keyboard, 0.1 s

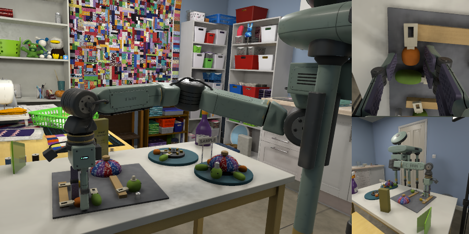R -225 340 645, 0 100 0, -49 0 87, 44. Base. Camera 365, 1 18 98, 100 -5 0

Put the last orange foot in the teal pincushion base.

> x26
